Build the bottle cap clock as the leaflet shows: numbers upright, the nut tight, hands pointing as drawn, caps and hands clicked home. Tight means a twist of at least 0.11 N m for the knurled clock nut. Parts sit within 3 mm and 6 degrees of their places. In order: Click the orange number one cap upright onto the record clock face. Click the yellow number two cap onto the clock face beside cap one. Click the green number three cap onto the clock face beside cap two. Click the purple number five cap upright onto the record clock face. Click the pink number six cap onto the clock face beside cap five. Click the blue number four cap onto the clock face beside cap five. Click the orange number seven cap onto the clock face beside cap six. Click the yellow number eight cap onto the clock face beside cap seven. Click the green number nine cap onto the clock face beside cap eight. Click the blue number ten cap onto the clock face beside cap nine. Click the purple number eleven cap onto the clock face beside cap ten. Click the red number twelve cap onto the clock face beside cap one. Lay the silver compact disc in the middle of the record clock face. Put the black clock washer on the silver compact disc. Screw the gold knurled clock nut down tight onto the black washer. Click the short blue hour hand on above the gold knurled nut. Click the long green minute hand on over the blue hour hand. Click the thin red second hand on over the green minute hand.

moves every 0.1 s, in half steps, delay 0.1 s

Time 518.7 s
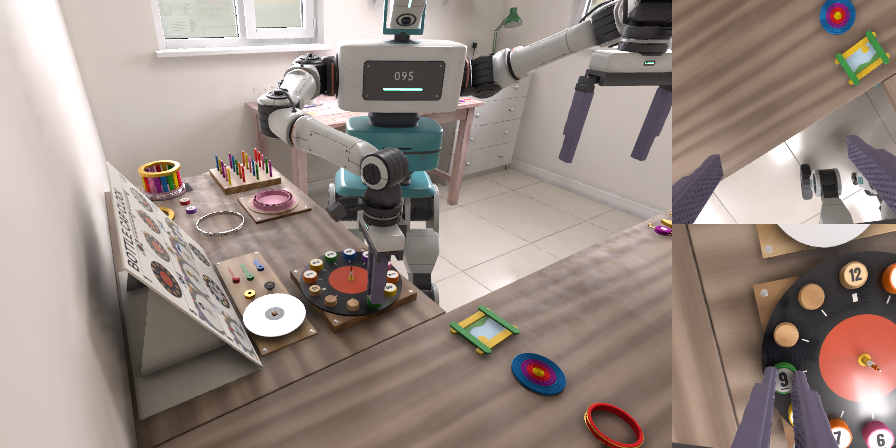C529 R519624399500600500480500598016e468549454 L618559415500600500401500489128e648506483

R469442518499476497500
R441434537501460496503
R413454552501452496500
R398478566503450497505
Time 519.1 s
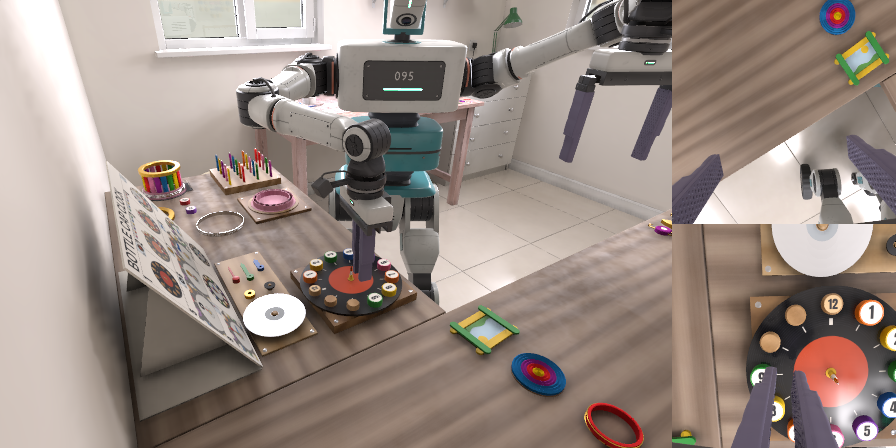C529 R510613405501600500460501592016e458545456 L617558416500600500401500489128e648506483

R391492572503450497500
R389498571503448497503
R389502571505448498500
R389502571504448500500
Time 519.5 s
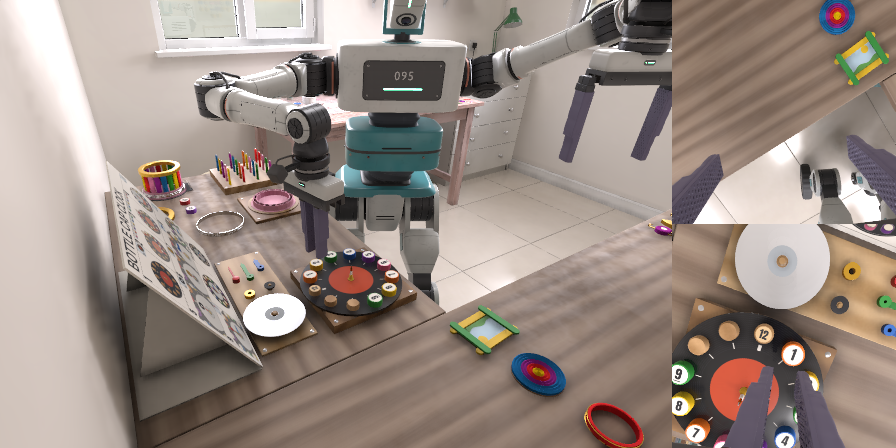C529 R483612421503600502426501567023e428544473 L617558416500600500401500489128e648506483

R389502571504448500500
R389502571504448500504
R389502571506448500500
R392500570506448500500
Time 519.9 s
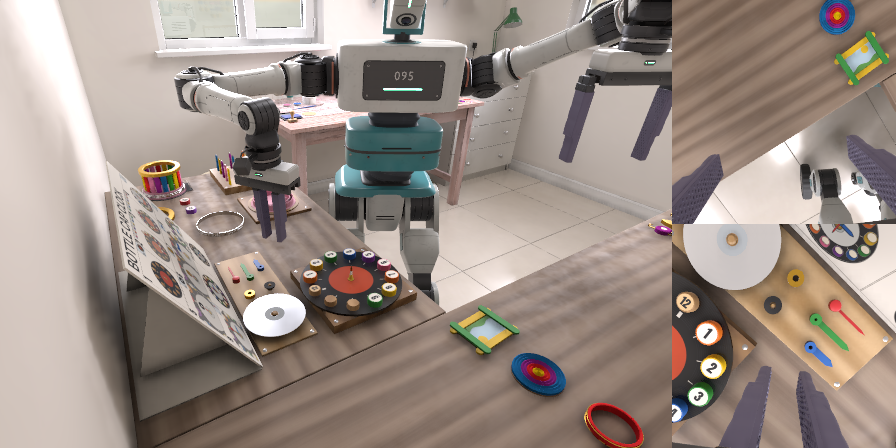C529 R459612437502600506406500533027e412544493 L617558416500600500401500489128e648506483

R392500570504448500500
R392500570504448500503
R392500570504448500500
R390502569506448502500
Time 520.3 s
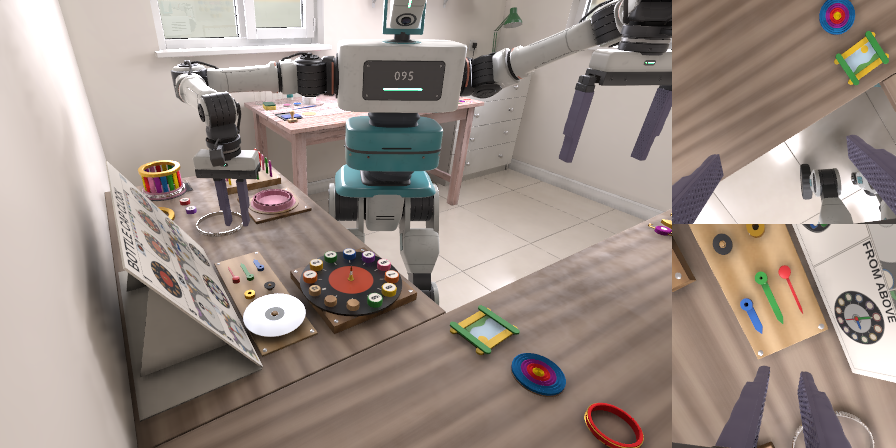C529 R438612450500600509400501499030e405543509 L617558416500600500401500489128e648506483

R390502569506448502500
R392500570504448501504
R392500570504448501500
R390500569503448503500e503498581
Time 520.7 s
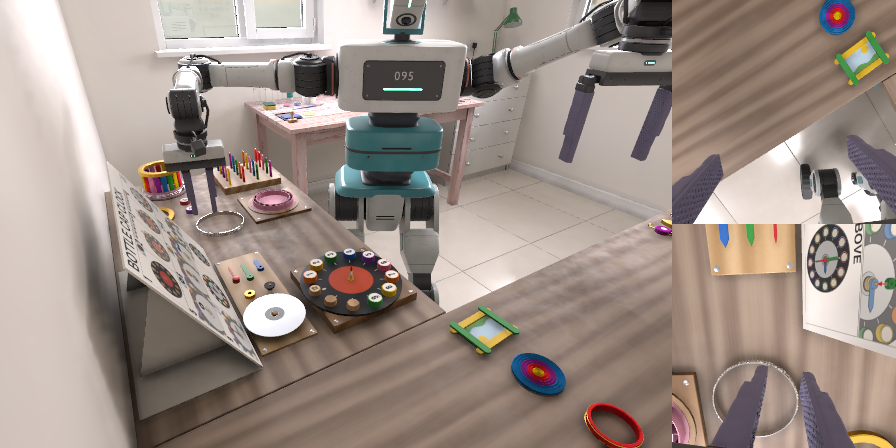C529 R414612466496599511408500461034e402541530 L617558416500600500401500489128e648506483

R391500567503448503500e507500576
R392500568503448503504e511498571
R392500570503448503500e514492563
R390500569505448504500e516494560
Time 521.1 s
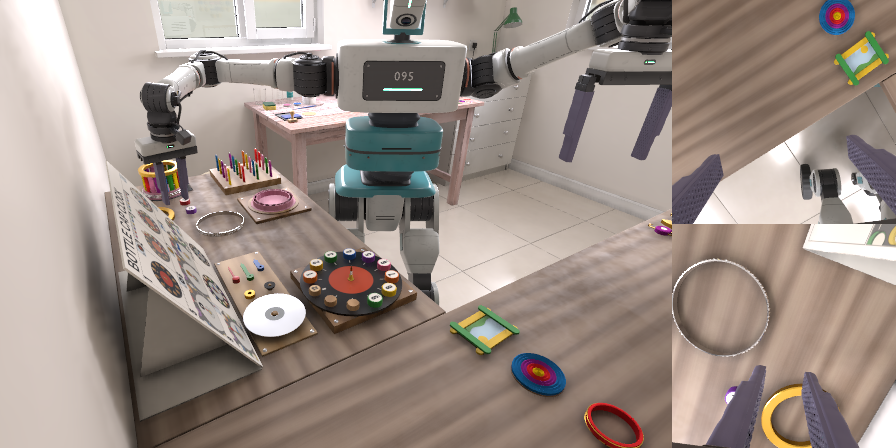C529 R387612483490599509433500426038e405539551 L617558416500600500401500489128e648506483

R390500569502448505500e515496549
R392500570502448505503e516498547
R392500570502448505500e515496538
R391500567502448505500e511500528
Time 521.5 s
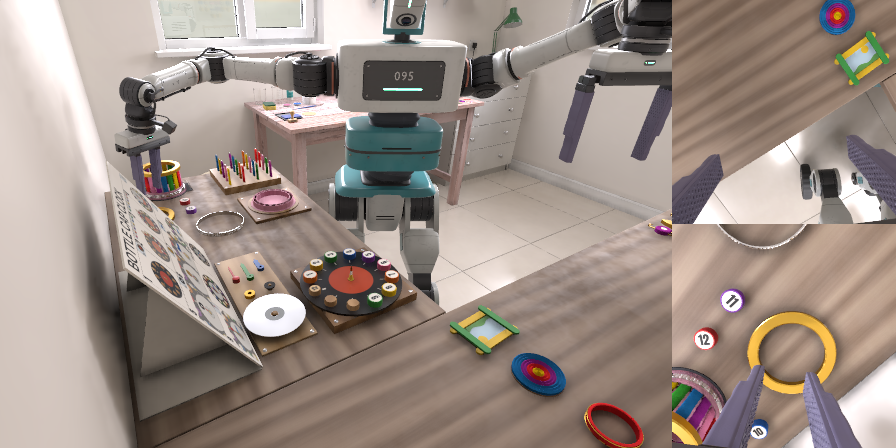C529 R363612498484599506466500406041e408539561 L618558416500600500401500489128e648506483

R390500569500448504500e509502521
R395506567500448504503e506504513
R416534556500456504500e499514502
R441560535500466504500e496516494
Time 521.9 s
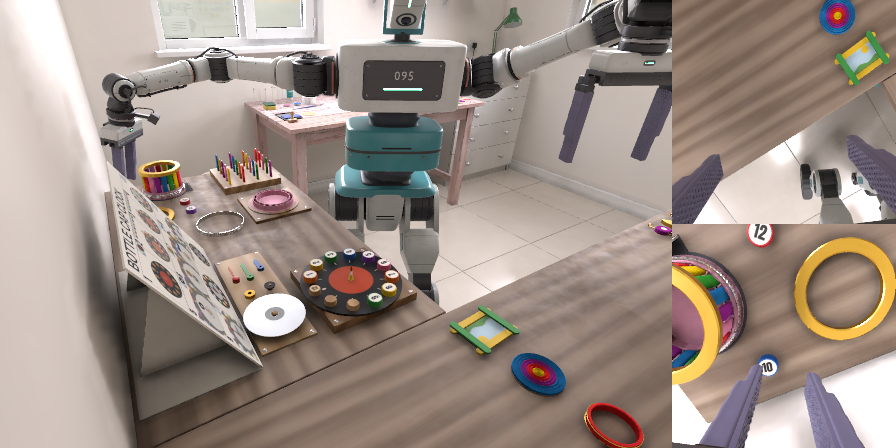C529 R341615512481598499501499400044e409540563 L618558416500600500401500489128e648506483

R468564516500480504500e495516490 Le499502497
R490548503e497510492
R501524496e496508494
R503508499
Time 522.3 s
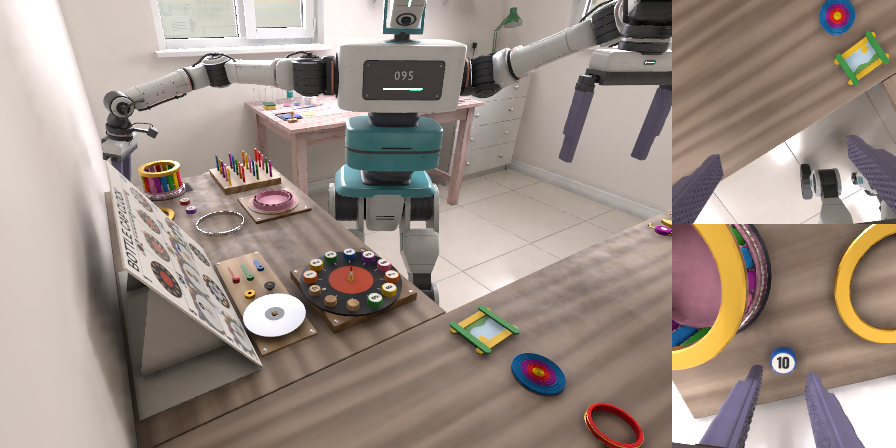C529 R337625515479598498510500401044e409543562 L617558416500600500401500489128e648506483

R501502498500500500500
hold
hold
R506514502
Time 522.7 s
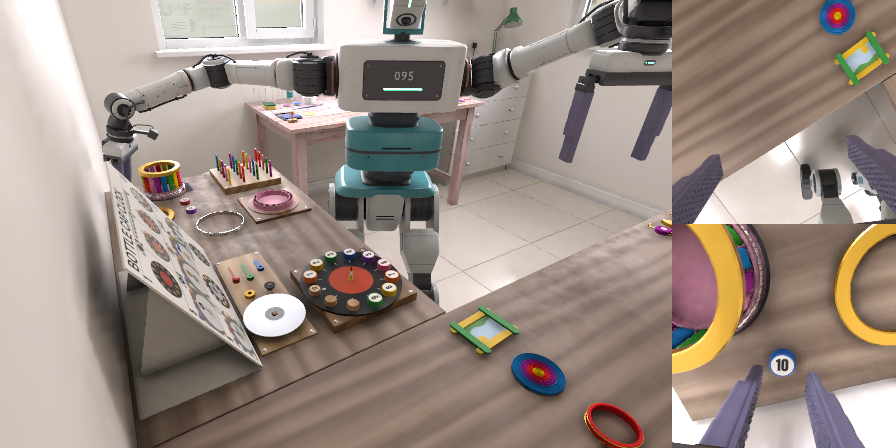C529 R337626514479598498510500401044e409543562 L617558416500600500401500489128e648506483

R507528505
R505536504
R502534501
R500520500
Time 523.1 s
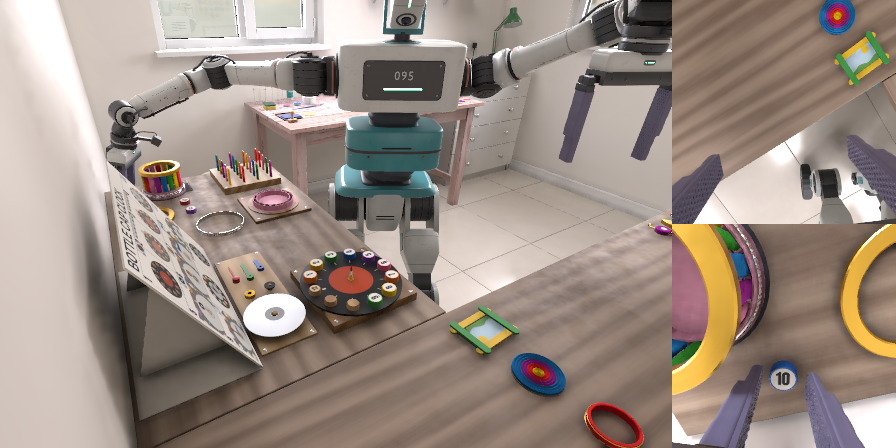C529 R338633515479598498510500401044e409544561 L617558416500600500401500489128e648506483

hold
hold
R500500500500500500474
hold
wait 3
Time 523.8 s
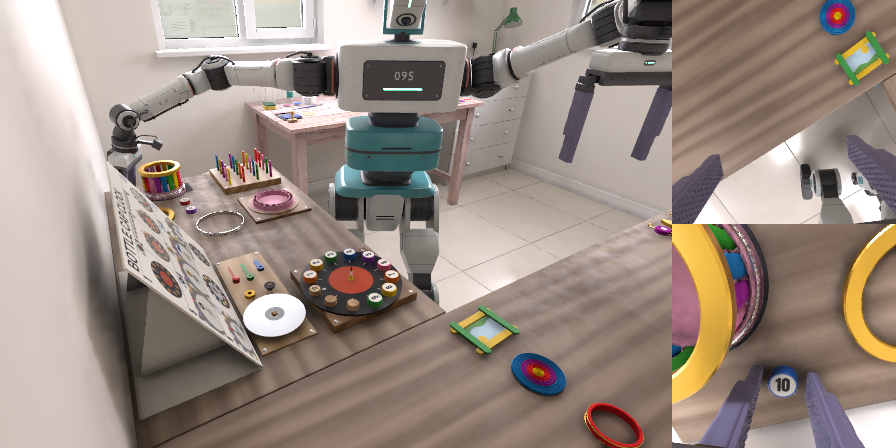C529 R338633515479598498510500401044e409544561 L617558416500600500401500489128e648506483

hold
hold
hold
R500480500
R503458497500504500500
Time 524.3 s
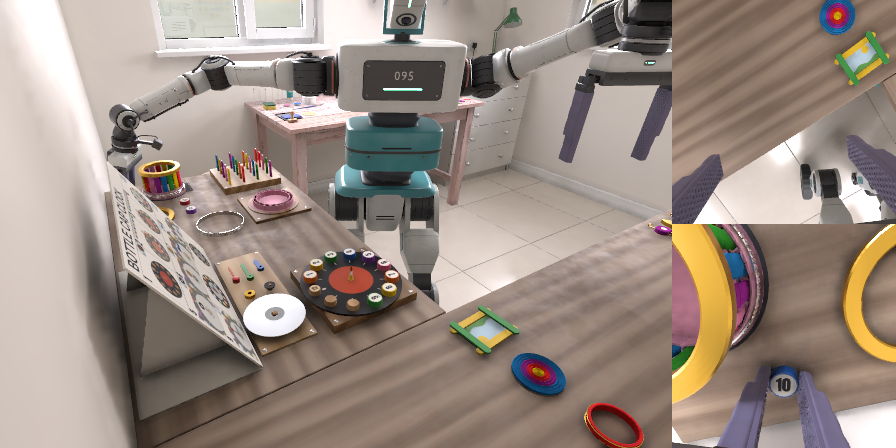C529 R338633515479598498510500401029e408544561 L617558416500600500401500489128e648506483

R522436487500518500500e505484515
R544424470500532500500e506482513 Le500500500
R571442448501542498500e503482503
R594472433501548498500e494488487
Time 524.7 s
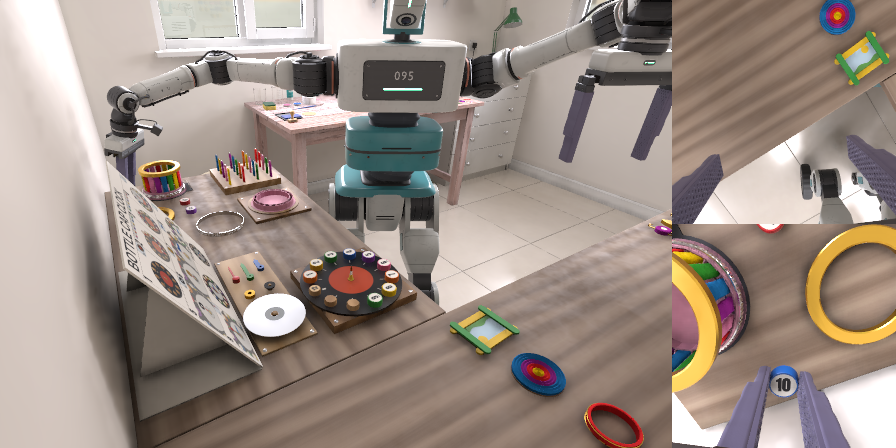C529 R348618509479598502489499401029e410540564 L618558416500600500401500489128e648506483

R606492425501548498500e489494474
R608498426501550498500e485496462
R608500426501550498500e481502450
R607502423499550497500e480508441
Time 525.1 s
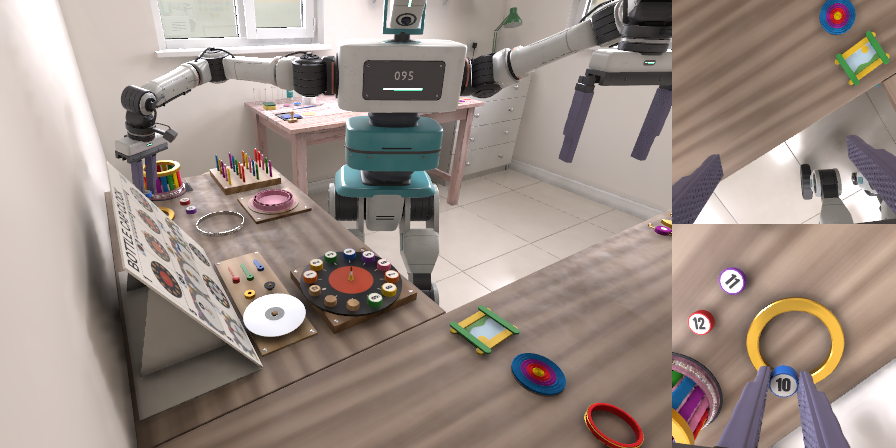C529 R371616492481598510454500411029e407539556 L618559416500600500401500489128e648506483

R607500423498550499500e481506433
R608500426500550500500e481508422
R608500426501550498500
R606500425499550497500
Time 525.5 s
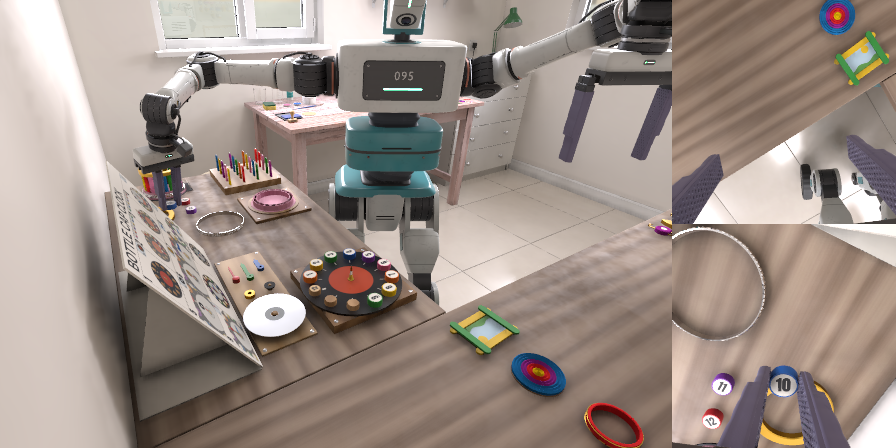C529 R391616478485598515428500431029e403540544 L617558416500600500401500489128e648506483

R606502425498550499500
R606500425498550499500
R606500425500552500500
R606500425500552500500
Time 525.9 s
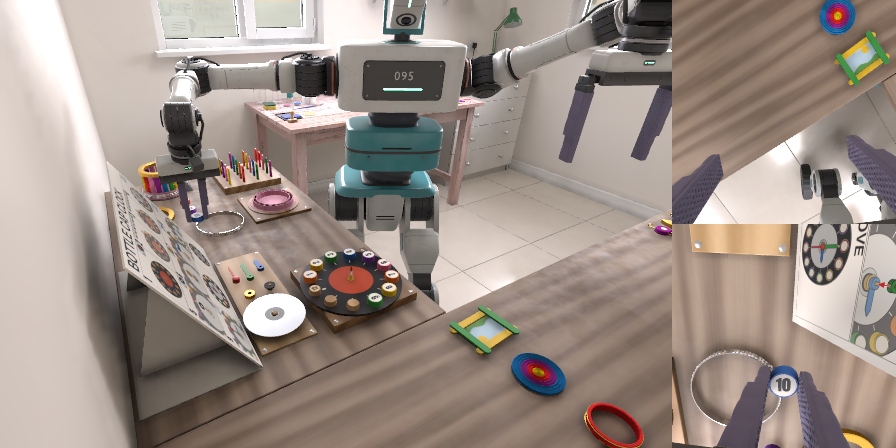C529 R418616459493598520406500467029e403542518 L617558416500600500401500489128e648506483

R607500423498550499500
R606500425498550499500e529500408
R606500425498550499500
R606500425498550499500
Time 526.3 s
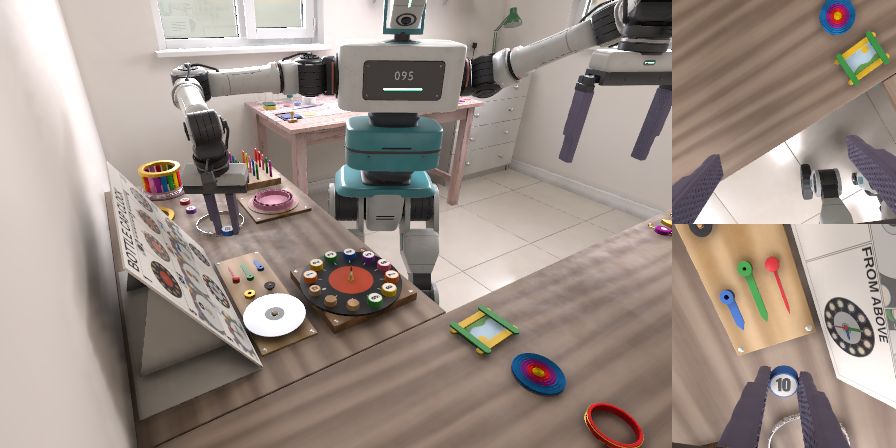C529 R441616443501598521400500504029e410543497 L617558416500600500401500489128e648506483

R605502427500550500500
R606500425498550499500
R607498423498550499500
R606500425498550499500
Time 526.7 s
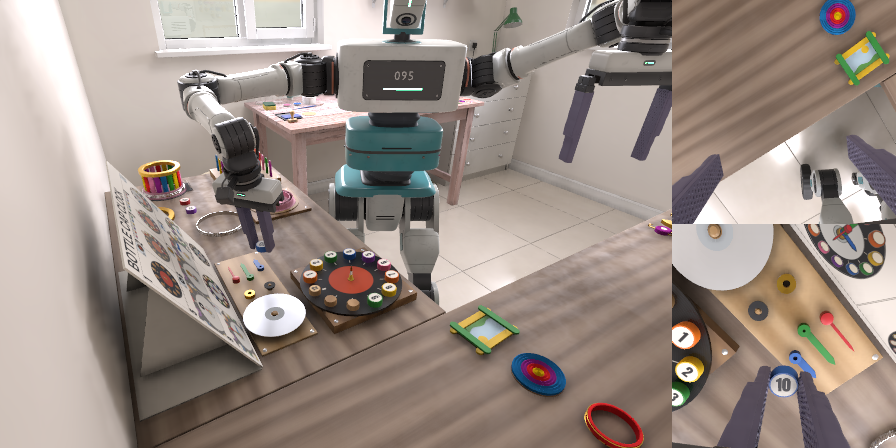C529 R465616426509598520409500541029e422545479 L617558416500600500401500489128e648506483

R606500425498548499500
R606500425498548499500e575498439
R606500425499550502500
R604500424497550501500
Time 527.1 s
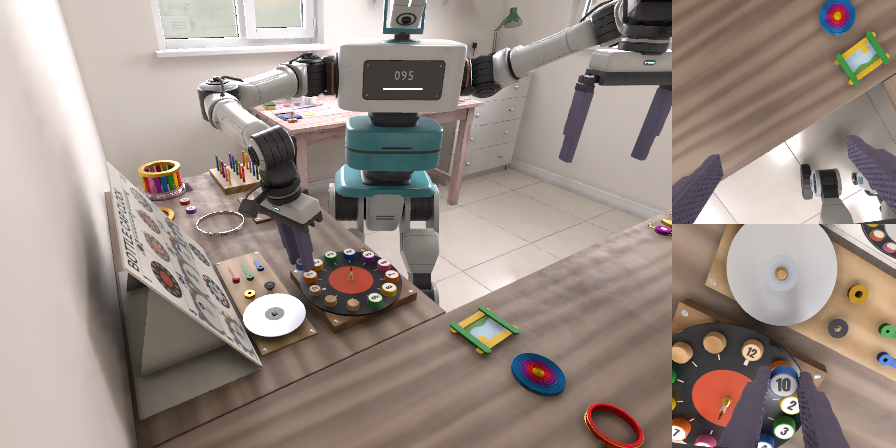C529 R488616410515598516430499571029e440546464 L617558416500600500401500489128e648506483

R601506427497548501500
R590514434498544499500
R560524455498532499500
R528528477497520501500
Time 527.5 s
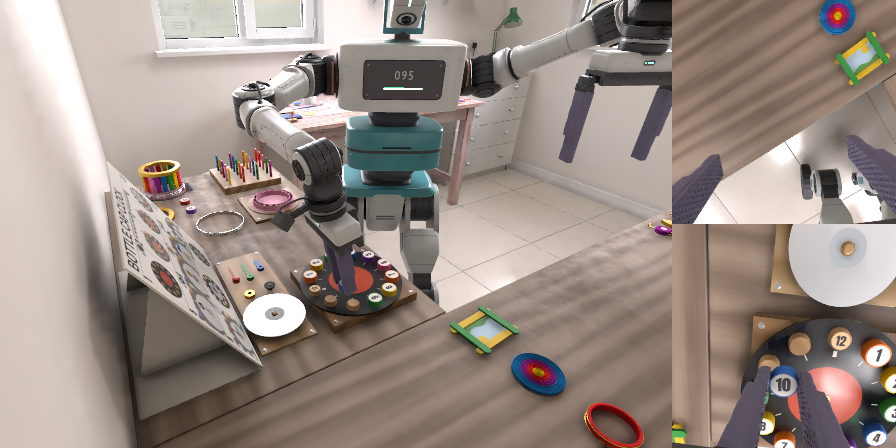C529 R507619397519598510455499590029e459547456 L618559416500600500401500489128e648506483

R507520492497510501500
R501508498498504499500
hold
hold
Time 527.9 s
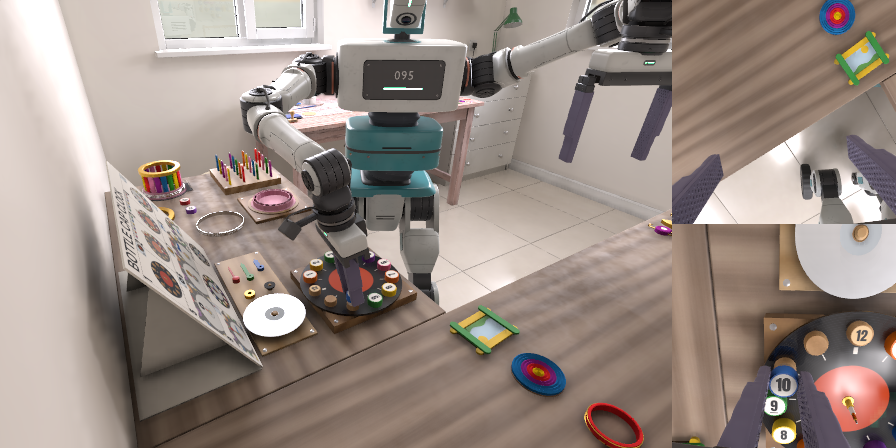C529 R508622396519598508460500592029e460549456 L617558416500600500401500489128e648506483

R499510502
R497518501
R497522501
R500522500500500500510
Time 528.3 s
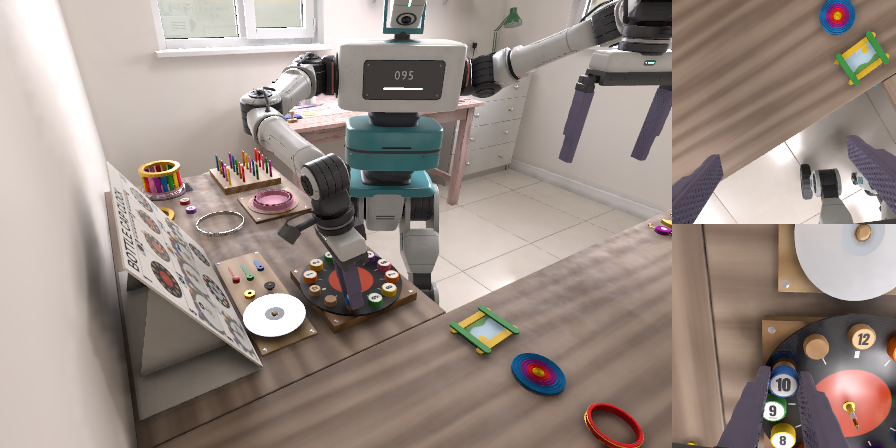C529 R508625396519598508460500592029e460550456 L617558416500600500401500489128e648506483

R500514500500500500505
hold
R500500500
R500498500499500502500
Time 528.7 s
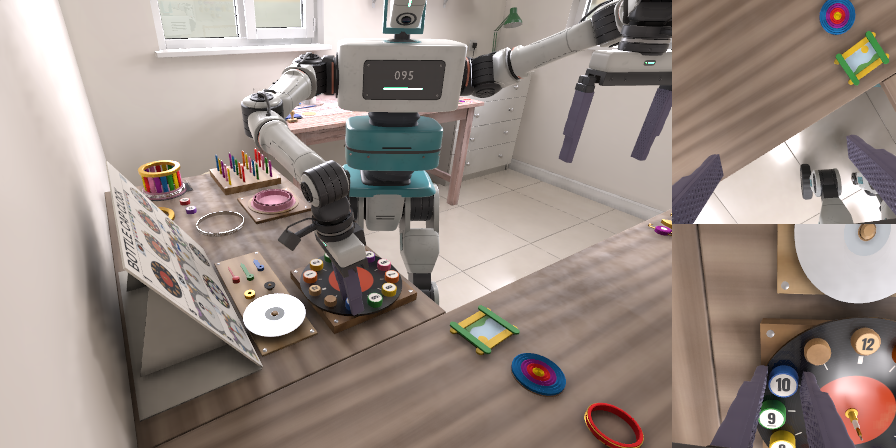C529 R508627396519598508460500592034e460551456 L617558416500600500401500489128e648506483

R500490500496500511500
R500480500492500521500
R503482499489500524500
R501490498489500524500
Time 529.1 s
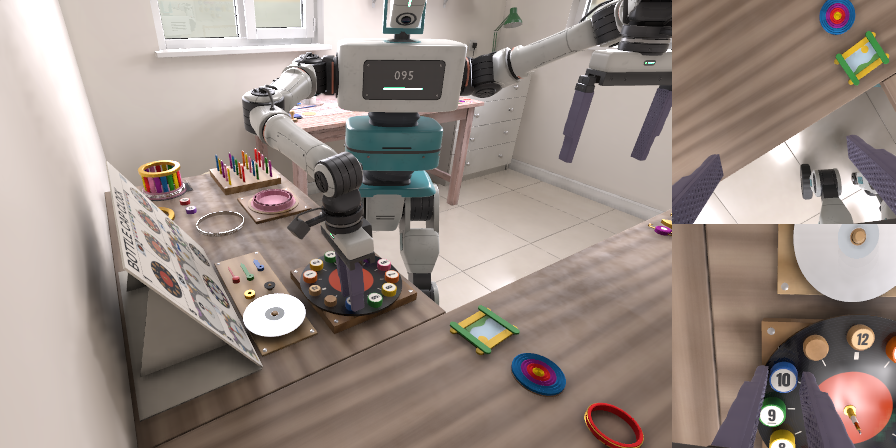C529 R508624396507600503460500592034e461547456 L618558416500600500401500489128e648506483

R500498500494500515500
hold
hold
R498500499500500500482
hold
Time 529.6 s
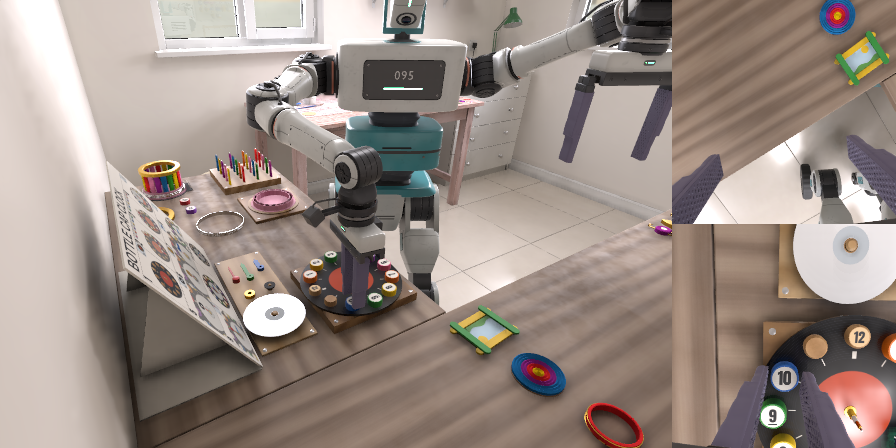C529 R508623396500600500460500592034e463546455 L617558416500600500401500489128e648506483

hold
hold
hold
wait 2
R499506502
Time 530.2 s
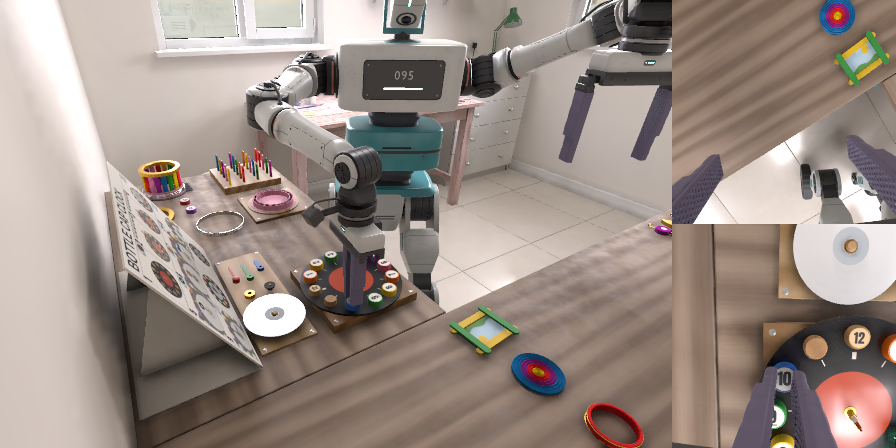C529 R508623396500600500460500592016e463546455 L617558416500600500401500489128e648506483

R499512502
R500520500
R502524501
R502532501
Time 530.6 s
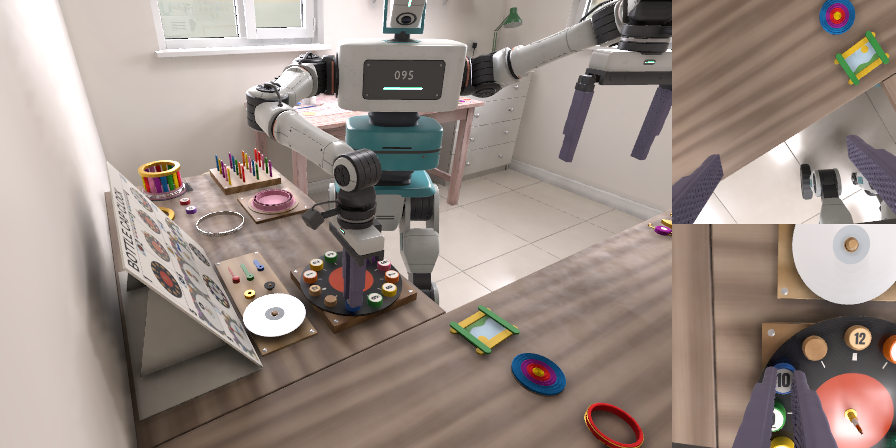C529 R508625396500600499460501592016e463547455 L617558416500600500401500489128e648506483

R500536500
R502536501
R502536501
hold
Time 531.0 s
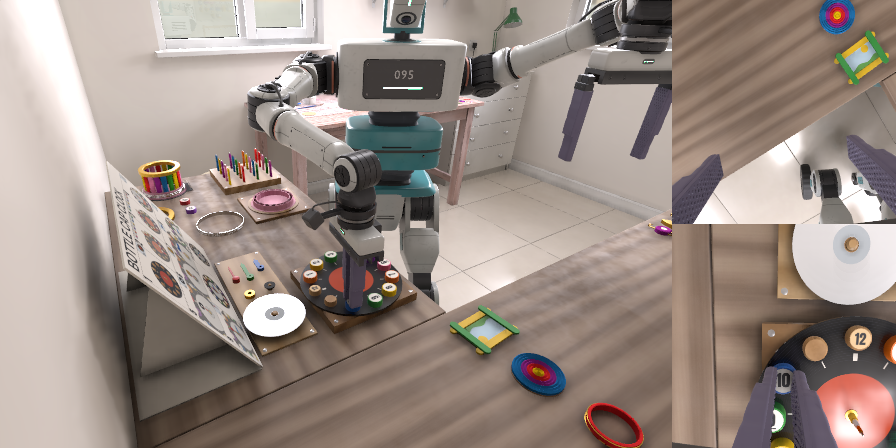C529 R508625396500600500460500592016e463547455 L617558416500600500401500489128e648506483

hold
R502522501
R502506501
R499488504501498498500
R491470512501496498503
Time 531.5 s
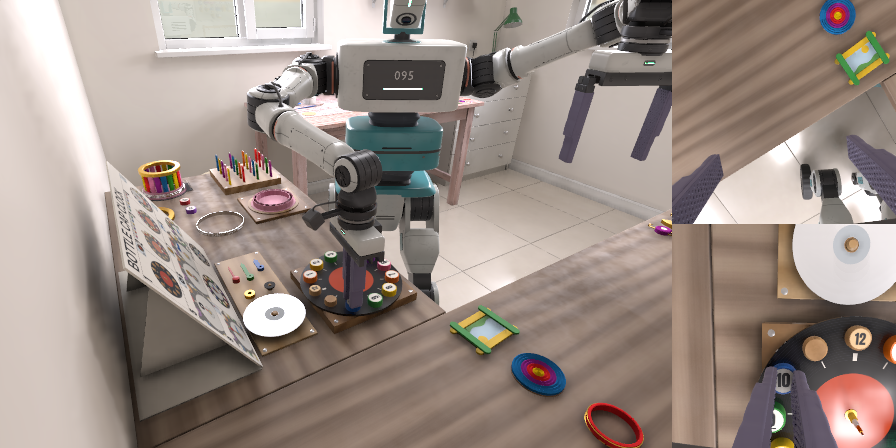C529 R508624396500600500459500591016e462547455 L618559415500600500401500489128e648506483

R460468538500490500500
R425482566500482500506
R406494582500478500500
R403498591500478500504
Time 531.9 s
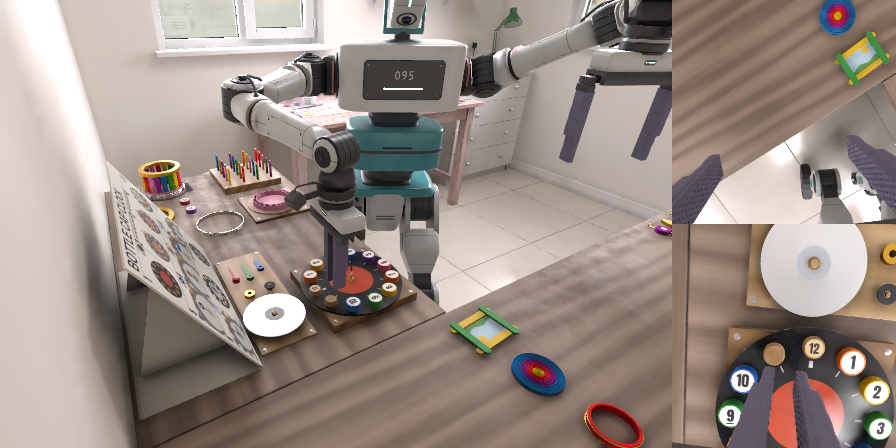C529 R497620406500600500451500587022e449544459 L617558416500600500401500489128e648506483

R402500593503478499500
R402500593503478499500
R402502593502476501500
R400502592502476501505
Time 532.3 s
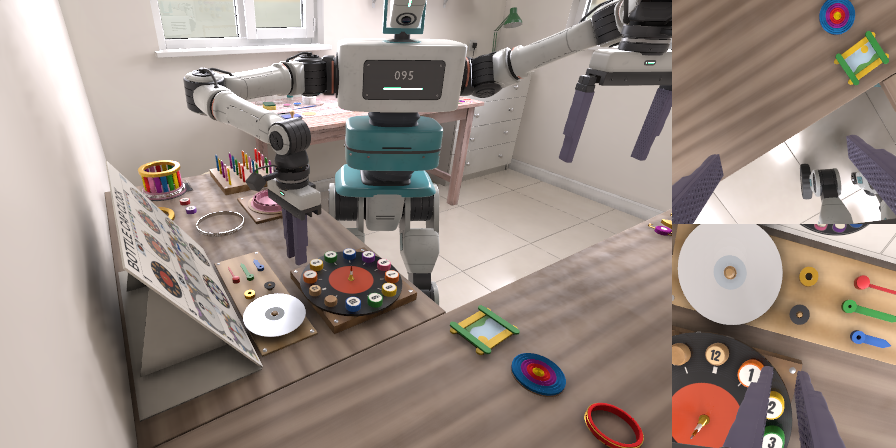C529 R476619426501600499437501578024e425543476 L617558416500600500401500489128e648506483

R400500592502478501500
R402500593502478501500
R403502591504478501500
R401502590504478501505
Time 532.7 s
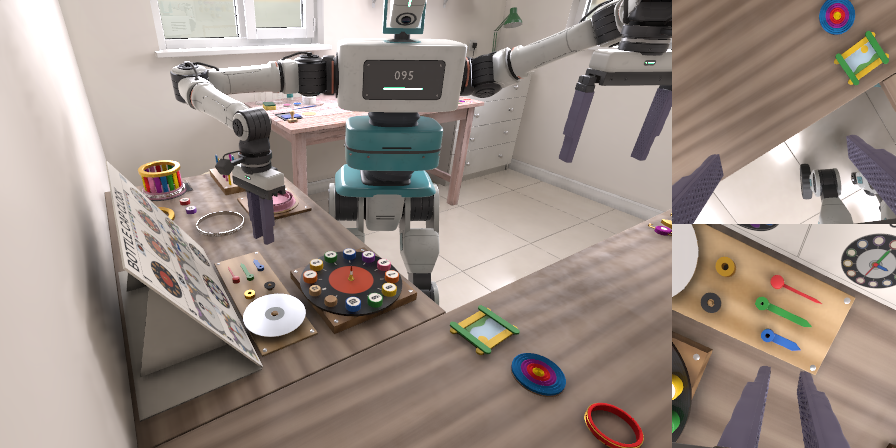C529 R451620448500600499424501565029e406542508 L617558416500600500401500489128e648506483

R401500590502476501500
R403500591500476500500
R403500591502478501500e500504633 Le499500502
R403500591502478501505e513508627
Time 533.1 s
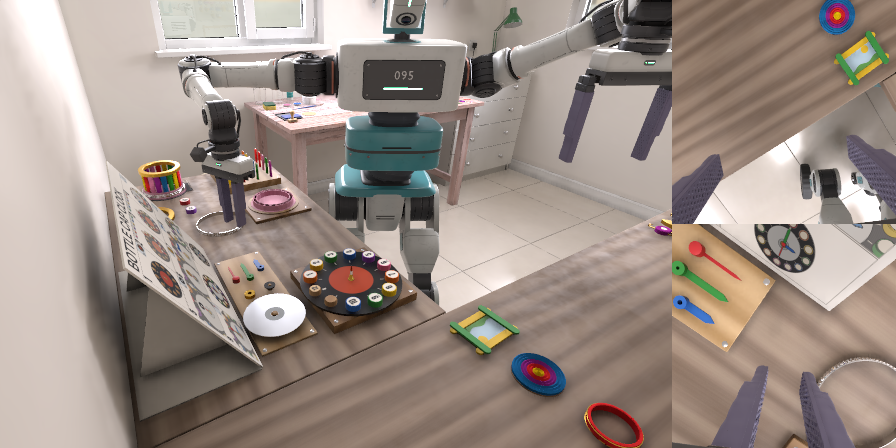C529 R433620466500600499415501552034e402541531 L617558416500600500401500489128e648506483

R403502589502478501500e522506620
R403502591502478501500e531502608
R403500591502478501500
R403500589502478501505
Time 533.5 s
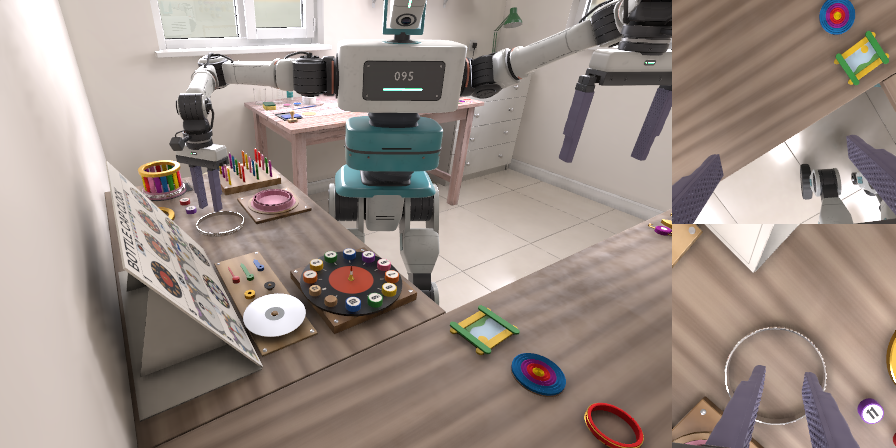C529 R409620488501600500407501536039e409542563 L617558416500600500401500489128e648506483

R407506586501478503500
R414514578499478502500e529498552
R441524554500484500500e517504528
R470530527502490501500e505506508 Le499502497
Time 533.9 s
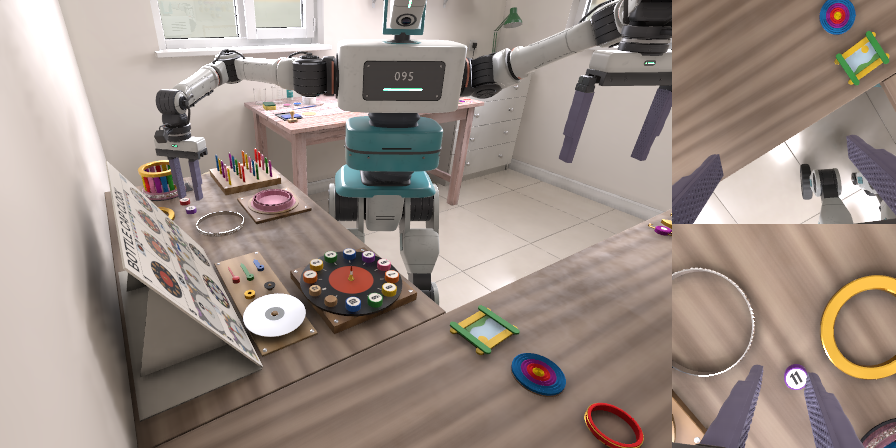C529 R391623504501600500402501522044e416542574 L618558416500600500401500489128e648506483

R490520509
R497506501
hold
hold
R503518499
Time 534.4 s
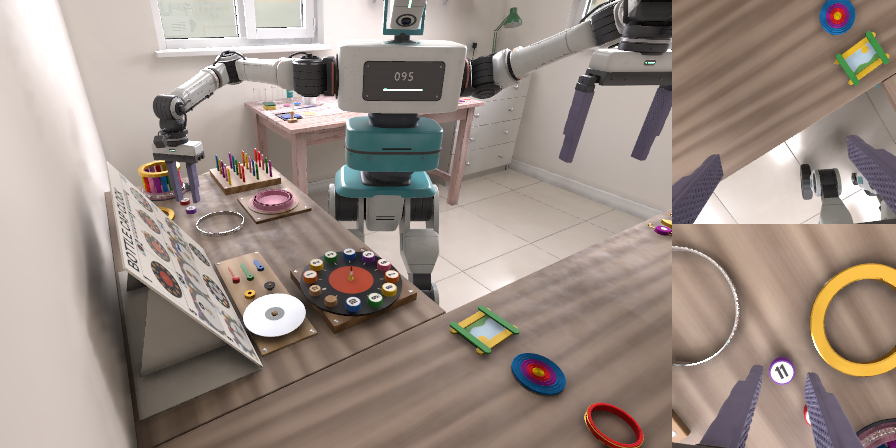C529 R390625506500600500402500520044e416542574 L617558416500600500401500489128e648506483

R503534499
R503540499
R501536498
R500522500
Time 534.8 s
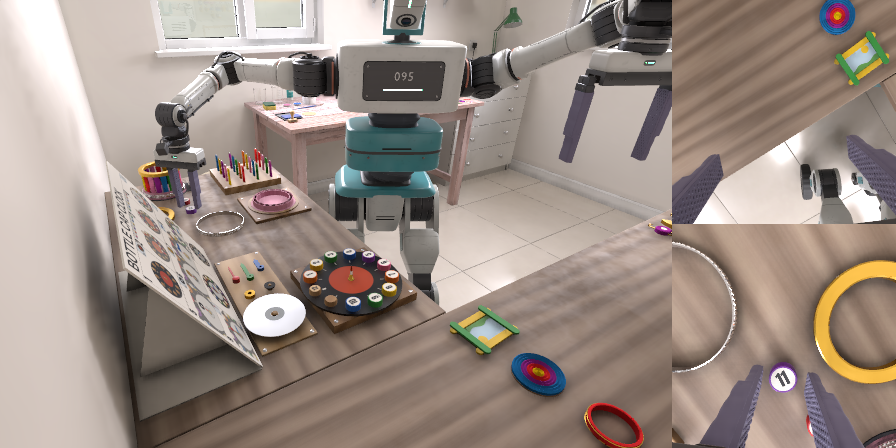C529 R390631505500600501402500520044e415542573 L617558416500600500401500489128e648506483

hold
hold
R500500500499500502474
hold
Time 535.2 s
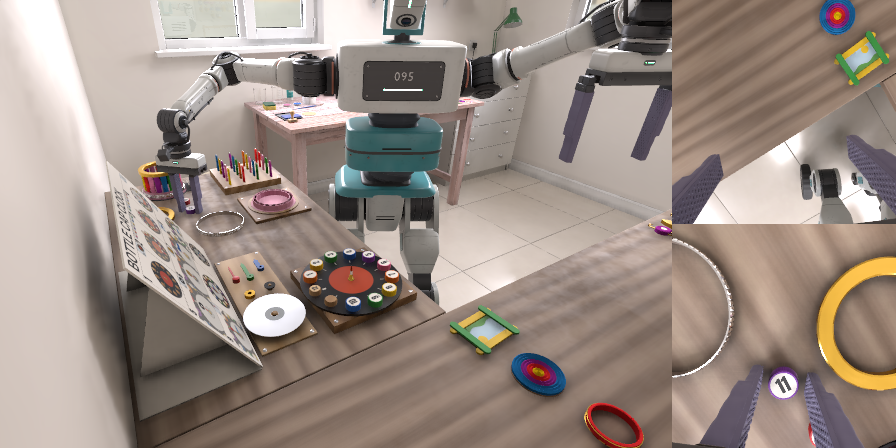C529 R390634505500600500402500520044e414542572 L617558416500600500401500489128e648506483

hold
hold
hold
hold
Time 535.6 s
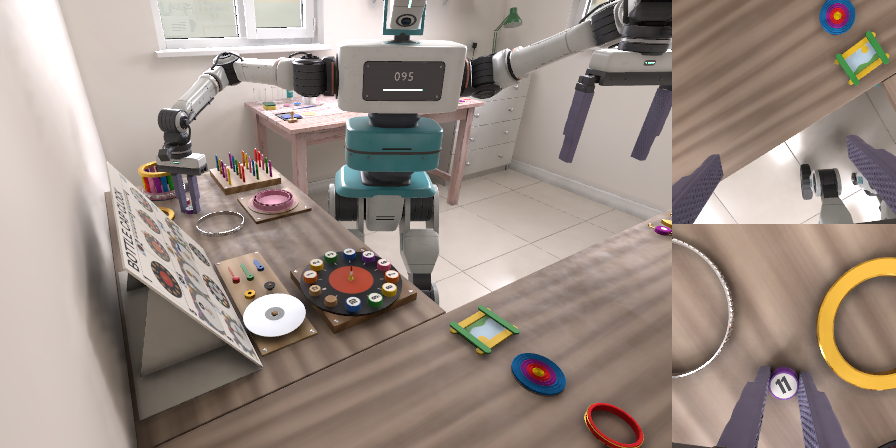C529 R390634505500600500402500520029e414542572 L617558416500600500401500489128e648506483

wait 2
R500482500500502500500e504504506
R504462495500506500500e505504508
R525444473498516499500
R551438451501524498500
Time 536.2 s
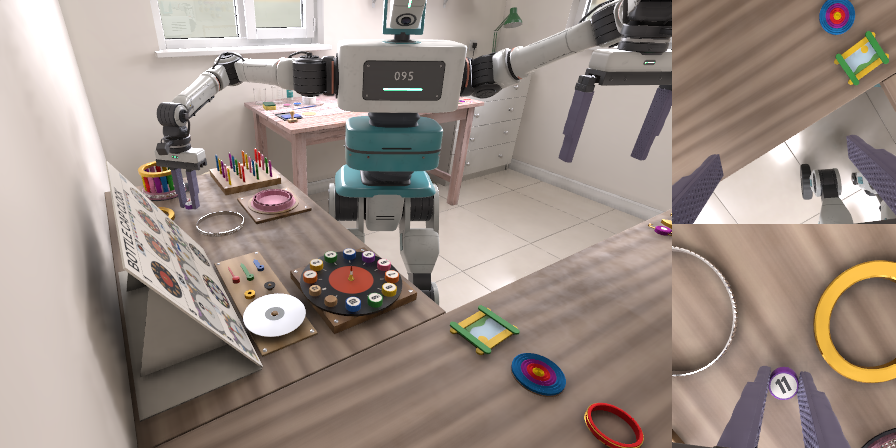C529 R391628504500600500403500523029e415543574 L617558416500600500401500489128e648506483

R572456429503530499500
R584480416500532500500e466502433
R588494410500534500500e463510424
R590500410498534499500
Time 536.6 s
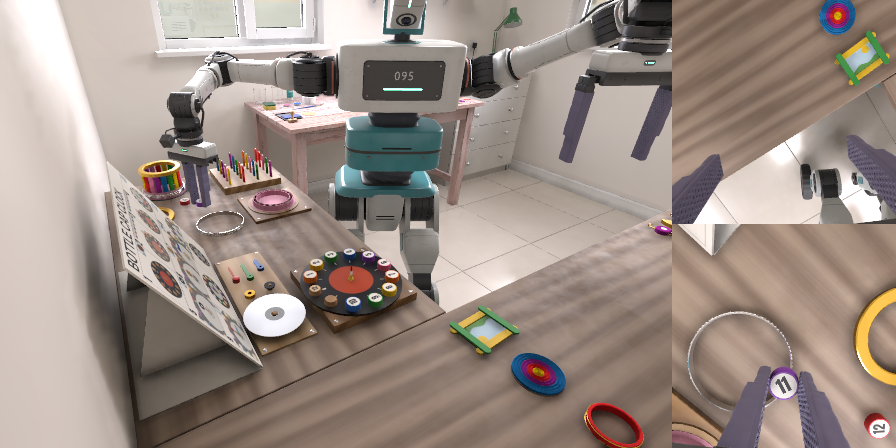C529 R407620488499600500411499545029e410542565 L617558416500600500401500489128e648506483

R590500410499534497500
R590500410499534497500
R591500409498534499500
R590500410498534499500
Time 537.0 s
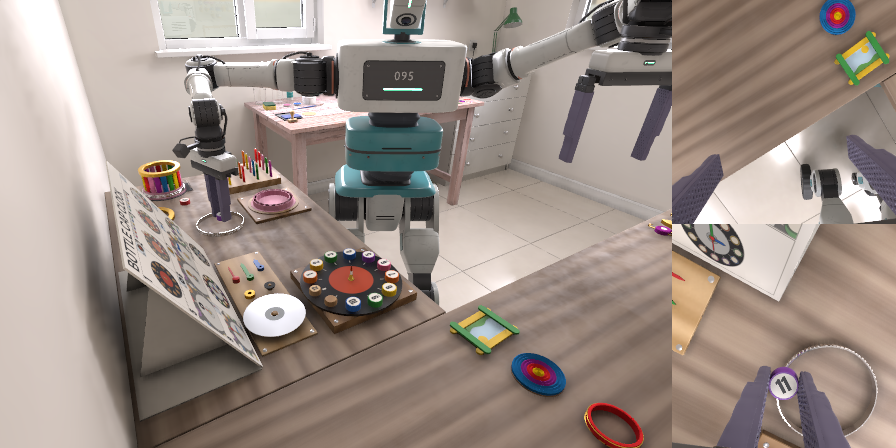C529 R430620466500600500427500568029e402542535 L617558416500600500401500489128e648506483

R588500410500536500500
R588500410500536500500
R590500410498534499500
R590500410498534499500e540494380
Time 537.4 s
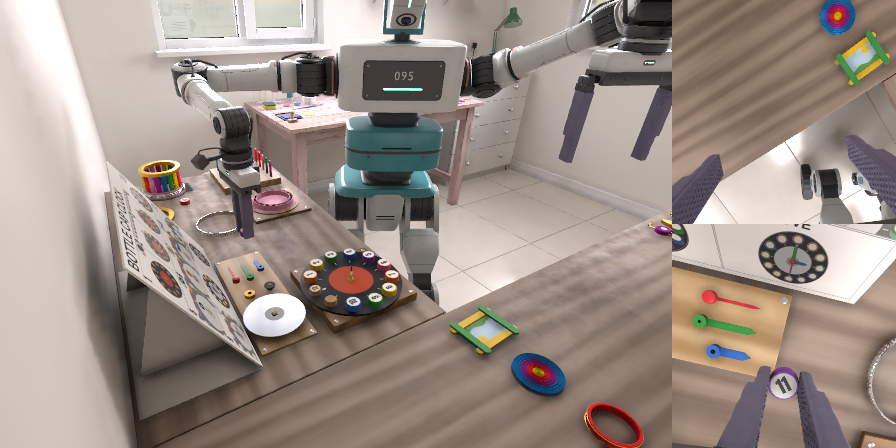C529 R449620446499600501447499585029e406542506 L617558416500600500401500489128e648506483

R590500410498534499500e549492384
R591498409498532499500e561494391
R590500410498532499500e569500398
R590498410498534499500e580500404
